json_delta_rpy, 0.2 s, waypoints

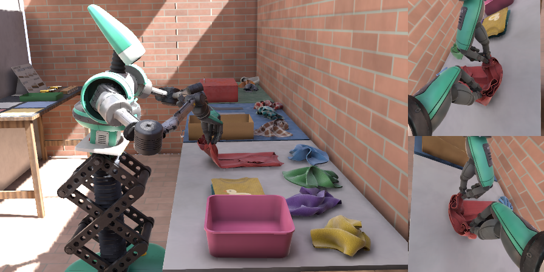R 442 -57 120, 1 0 -100, 64 77 1, 0, tips 16 41 125, 22 52 126, 4 49 125, -13 47 121, -28 49 110. L 437 47 119, 0 0 -100, -67 74 0, 0, tips 14 -38 125, 22 -49 125, 8 -47 125, -12 -47 122, -28 -49 109. Base. Camera 425 -1720 600, 0 96 -27, 100 0 -2

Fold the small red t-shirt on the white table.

{"right": {"position": {"x": 22.2, "y": -0.7, "z": 14.6}, "rotation": {"roll": 0.0, "pitch": -0.1, "yaw": 0.3}, "thumb": {"thumb_x": 4.4, "thumb_y": 39.1, "thumb_z": -21.2}, "index": {"index_x": -4.5, "index_y": -25.7, "index_z": -12.2}, "middle": {"middle_x": 1.3, "middle_y": -10.8, "middle_z": -6.3}, "ring": {"ring_x": 0.0, "ring_y": 0.2, "ring_z": 0.0}, "little": {"little_x": 0.2, "little_y": 0.5, "little_z": 0.0}}, "left": {"position": {"x": 23.0, "y": 3.3, "z": 14.6}, "rotation": {"roll": 0.0, "pitch": -0.1, "yaw": -0.7}, "thumb": {"thumb_x": 5.8, "thumb_y": -39.4, "thumb_z": -21.6}, "index": {"index_x": -3.4, "index_y": 22.4, "index_z": -11.2}, "middle": {"middle_x": -2.7, "middle_y": 9.3, "middle_z": -5.5}, "ring": {"ring_x": 0.0, "ring_y": -0.4, "ring_z": -0.4}, "little": {"little_x": 0.2, "little_y": -0.7, "little_z": 0.0}}, "base": {"forward": 0.1, "left": 0.0, "turn_left": 0.0}}
